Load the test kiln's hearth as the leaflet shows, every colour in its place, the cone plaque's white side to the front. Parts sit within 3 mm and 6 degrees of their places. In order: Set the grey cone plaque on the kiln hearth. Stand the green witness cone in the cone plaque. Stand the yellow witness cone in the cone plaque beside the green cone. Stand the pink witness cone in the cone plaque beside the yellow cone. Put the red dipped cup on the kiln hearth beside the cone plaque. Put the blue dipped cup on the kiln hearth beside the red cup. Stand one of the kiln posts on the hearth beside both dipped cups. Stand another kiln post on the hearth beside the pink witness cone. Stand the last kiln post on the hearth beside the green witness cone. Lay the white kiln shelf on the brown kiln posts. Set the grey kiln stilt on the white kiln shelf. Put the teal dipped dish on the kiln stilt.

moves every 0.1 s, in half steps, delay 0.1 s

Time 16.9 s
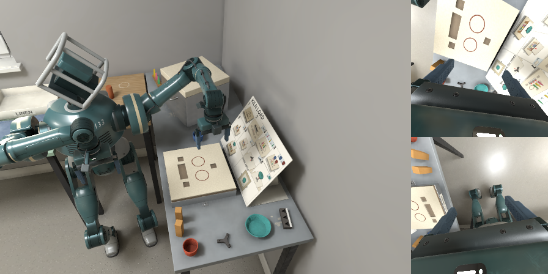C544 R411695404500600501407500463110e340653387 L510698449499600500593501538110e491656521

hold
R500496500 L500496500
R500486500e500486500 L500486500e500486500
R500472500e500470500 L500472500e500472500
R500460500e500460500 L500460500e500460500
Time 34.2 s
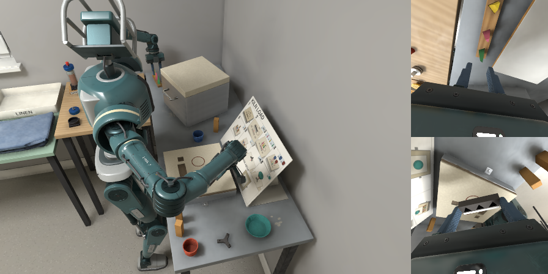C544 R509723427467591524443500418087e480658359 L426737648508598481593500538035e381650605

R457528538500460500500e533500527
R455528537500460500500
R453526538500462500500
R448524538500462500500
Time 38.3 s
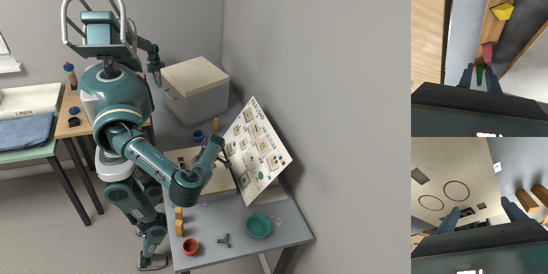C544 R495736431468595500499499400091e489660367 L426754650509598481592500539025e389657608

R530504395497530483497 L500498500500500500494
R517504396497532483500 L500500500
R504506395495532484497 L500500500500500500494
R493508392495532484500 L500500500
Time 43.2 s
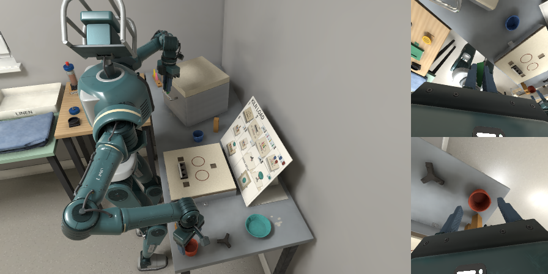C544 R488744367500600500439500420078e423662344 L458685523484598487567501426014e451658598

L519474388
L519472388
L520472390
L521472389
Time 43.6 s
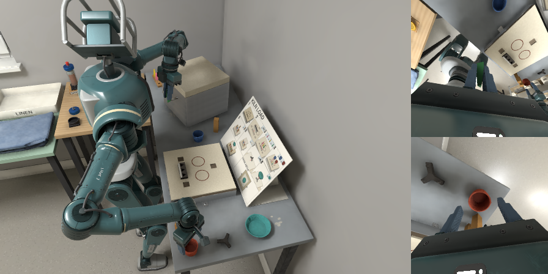C544 R488744367500600500439500420078e423662344 L462680500485598487567501426014e471650578

L521478389
L523492388e534474398
L524510389e526484400
L526536400e520502413
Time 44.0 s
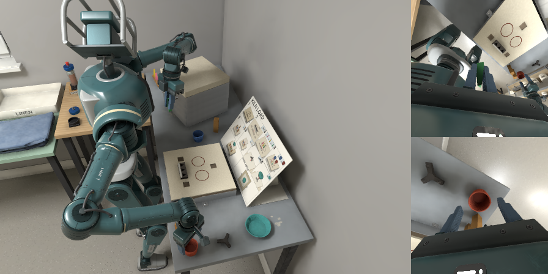C544 R488744367500600500439500420078e423662344 L466675476484598487567501426014e482643555

L526562412
L526584431
L523598449499500498500
L522608463e509568476
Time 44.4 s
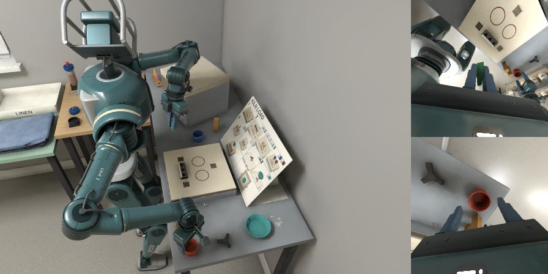C544 R488744367500600500439500420078e423662344 L470687457484598487568501426014e485646538

L520612471e506570482
Re498506501 L518612475e501564483
L519610477e499558482
L516610476e496556479
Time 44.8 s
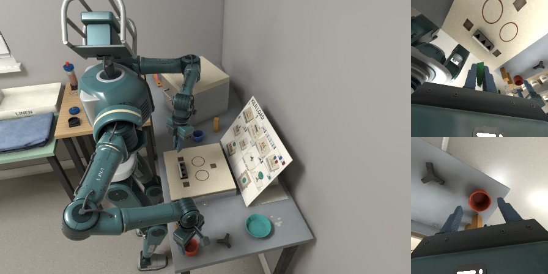C544 R488744367500600500439500420078e422662344 L474710450485598487568501426014e487660533

L516606476e495550480
L514586480
L510562485
L505536492
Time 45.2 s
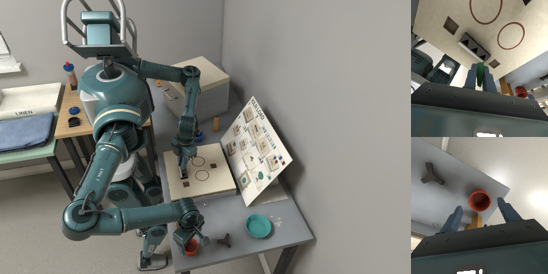C544 R488744367500600500439500420078e422663344 L477732445484598487568501426014e486670528

hold
hold
hold
L502502503498500501500
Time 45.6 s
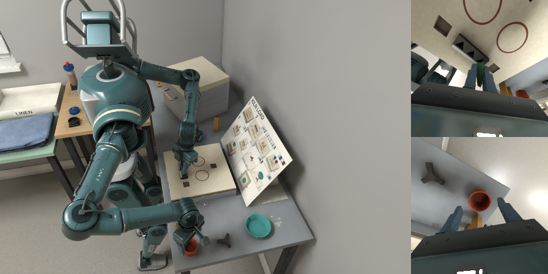C544 R488744367500600500439500420078e422663344 L478736444485598486568500427014e485673527

L503506505497500502500
L500508504
L499508503
L500510500
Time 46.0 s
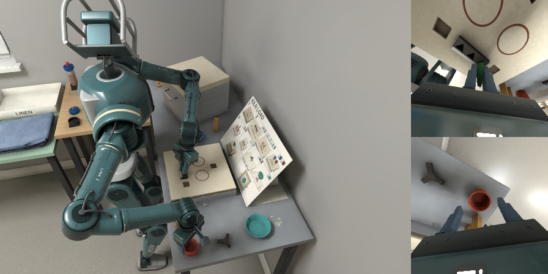C544 R488744367500600500439500420078e422663344 L478737445484598485568500427014e485674528

L502514499
L500516500
L500514500
hold
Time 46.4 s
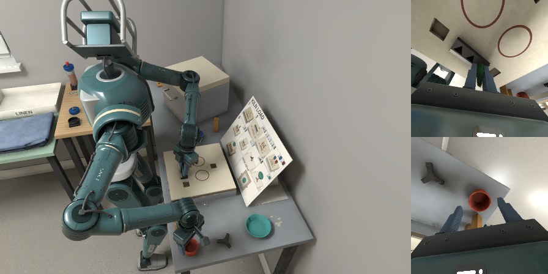C544 R488744367500600500439500420078e422663344 L478740445484598485568500427014e485675528

hold
L499502498
hold
L500502500500500500512
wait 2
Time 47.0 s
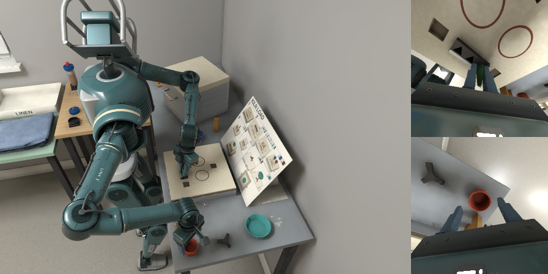C544 R488744367500600500439500420078e422663344 L478741445484598485568500427020e485676528

hold
hold
hold
hold
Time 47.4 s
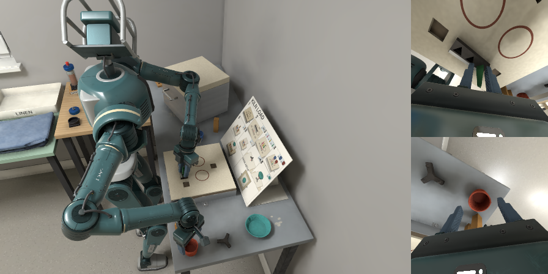C544 R488744367500600500439500420078e422663344 L478741445484598485568500427026e484676528

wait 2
L500484500
L500466500
L500456500
L502452503
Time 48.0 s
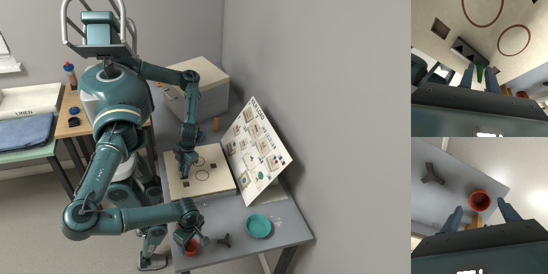C544 R488744367500600500439500420078e422663344 L478736445484598485568500427026e485673528

L506442517
L512434539
L513436567e503462571
L507446589e497466588
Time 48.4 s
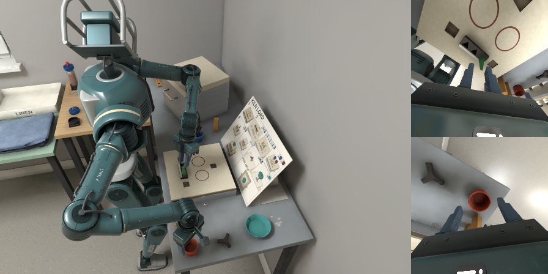C544 R488744367500600500439500420078e422663344 L479726449484598485568500427026e486669533

L499454599500496500500e489472598
L491460601500490500500e480476599
L485462603502484499500
L479464604503478501500
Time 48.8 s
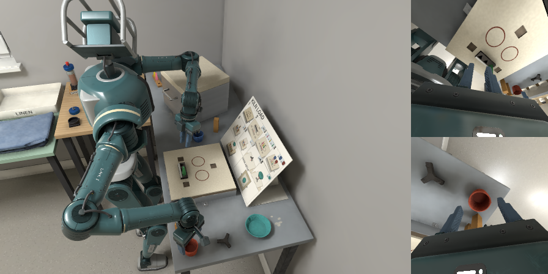C544 R488744367500600500439500420078e422662344 L480715469485598484570499429026e484662553

L478466602503474501500
L478466602503474501500
L476468603502474499500
L476468603502472499503
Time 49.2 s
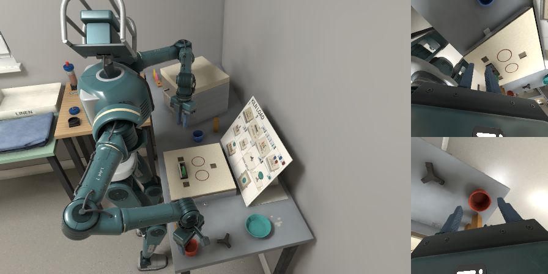C544 R488744367500600500439500420078e423662344 L475707491489598483581499442026e474658575

L476468603503470501500
L478466602504468500500e404480581
L478466602504468500500e392478577
L478466602503468501500
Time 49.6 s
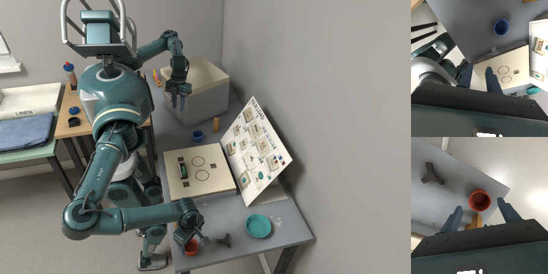C544 R488744367500600500439500420078e422662344 L471700513494598483592499461029e455655595

L476466603503468501500
L476468603503468501500
L477468605505466501500
L479468604505464501500
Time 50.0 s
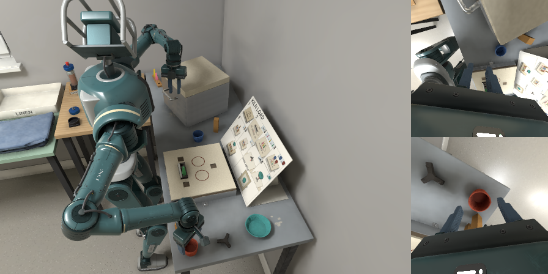C544 R488744367500600500439500420078e422663344 L466693535498599484599499483029e429653608

L477472605503464501500
L474478607503466501500
L469484608504466502500
L468490609505464501500
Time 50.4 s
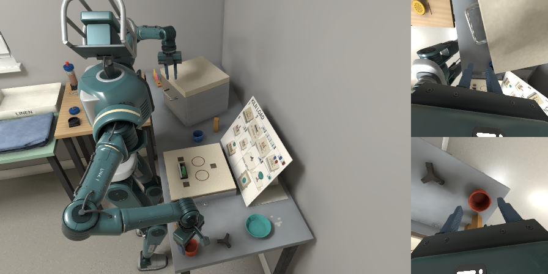C544 R488744367500600500439500420078e422663344 L460687557502599486600499509029e404656610

L467500607505464501500
L464508606504464502503e414516478
Re504494500 L461514606504464502500e423518470
L459520602504464502500e431516472
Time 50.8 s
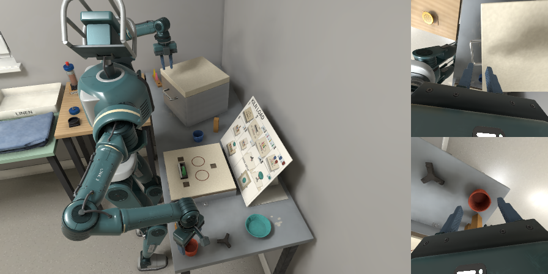C544 R488744367500600500439500420078e422663344 L453687580504599489594500534030e383659606

L458526600504464502500
L455530600504464502500e442494470
L455528600504466502500
L455528600504466502500
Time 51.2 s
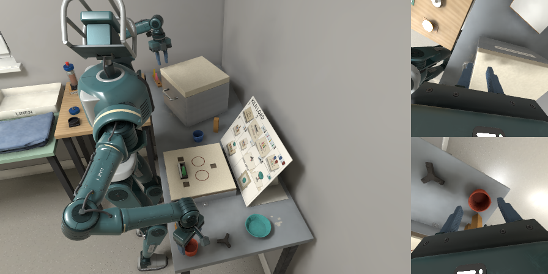C544 R488744367500600500439500420078e422662344 L444692601505600492582500557032e370660600

L457532599504466502500
L457536599504466502500
L458540596504468502500e491498496
L459544595502468503500e501500502
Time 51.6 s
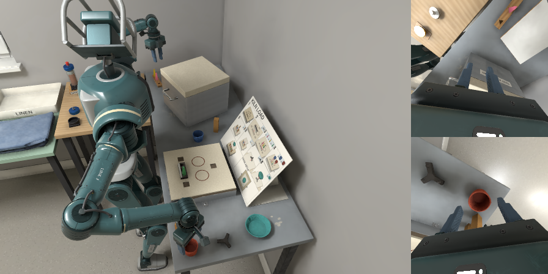C544 R488744367500600500439500420078e422662344 L434698622505600495565500576032e363659596

L463550593502468503500e506500506
L465556592504470502500e512500512
L468562585504472502500e518502515
L468566583502472503500e526502519
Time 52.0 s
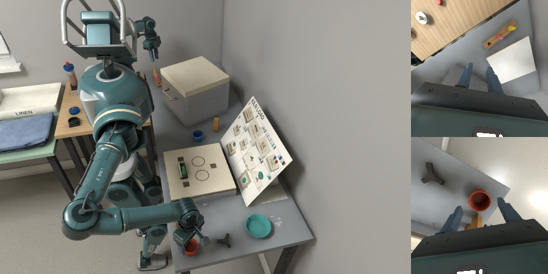C544 R488744367500600500439500420078e422662344 L425709642504600498546500589032e364659596

L472572580502472503500e532504522
Re498504501 L475576578502474503503e542506523
L476578573502476503500
L479576569501476502500
